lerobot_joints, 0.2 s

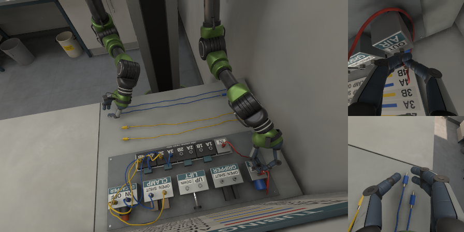R joints -19 -22 125 144 75 -20, 367 -292 58, -1 -74 -67, -91 -27 30, 21, tips 0 -19 146, 12 18 147, -12 19 147. L joints 3 15 86 140 39 88, 746 283 91, 72 -12 -68, 42 86 29, 0, tips 0 3 142, 12 4 142, -12 -13 147. Torso joints 629. Base. Camera 813 -20 707, -48 4 -87, 17 98 -5
{"right_j1.pos": -18.9, "right_j2.pos": -22.2, "right_j3.pos": 125.0, "right_j4.pos": 144.2, "right_j5.pos": 75.1, "right_j6.pos": -20.0, "right_grip.pos": 17, "right_thumb_x.pos": 0.0, "right_thumb_y.pos": -19.4, "right_thumb_z.pos": 145.7, "right_index_x.pos": 11.5, "right_index_y.pos": 18.4, "right_index_z.pos": 146.8, "right_middle_x.pos": -11.5, "right_middle_y.pos": 18.9, "right_middle_z.pos": 146.7, "left_j1.pos": 3.5, "left_j2.pos": 14.7, "left_j3.pos": 85.9, "left_j4.pos": 140.0, "left_j5.pos": 39.5, "left_j6.pos": 87.7, "left_grip.pos": 0, "left_thumb_x.pos": 0.0, "left_thumb_y.pos": 2.8, "left_thumb_z.pos": 141.9, "left_index_x.pos": 11.5, "left_index_y.pos": 3.8, "left_index_z.pos": 141.8, "left_middle_x.pos": -11.5, "left_middle_y.pos": -13.5, "left_middle_z.pos": 146.6, "t1.pos": 629.3, "forward.pos": 0.0, "left.pos": 0.0, "turn_left.pos": 0.0}

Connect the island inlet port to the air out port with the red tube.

{"right_j1.pos": -18.9, "right_j2.pos": -22.2, "right_j3.pos": 125.0, "right_j4.pos": 144.2, "right_j5.pos": 75.2, "right_j6.pos": -20.0, "right_grip.pos": 17, "right_thumb_x.pos": 0.0, "right_thumb_y.pos": -19.3, "right_thumb_z.pos": 145.7, "right_index_x.pos": 11.5, "right_index_y.pos": 18.6, "right_index_z.pos": 147.1, "right_middle_x.pos": -11.5, "right_middle_y.pos": 18.7, "right_middle_z.pos": 146.6, "left_j1.pos": 3.4, "left_j2.pos": 14.7, "left_j3.pos": 85.2, "left_j4.pos": 139.5, "left_j5.pos": 39.3, "left_j6.pos": 88.1, "left_grip.pos": 0, "left_thumb_x.pos": 0.0, "left_thumb_y.pos": -25.5, "left_thumb_z.pos": 120.6, "left_index_x.pos": 11.5, "left_index_y.pos": 20.9, "left_index_z.pos": 130.0, "left_middle_x.pos": -11.5, "left_middle_y.pos": 19.6, "left_middle_z.pos": 128.6, "t1.pos": 629.1, "forward.pos": 0.1, "left.pos": 0.0, "turn_left.pos": 0.0}
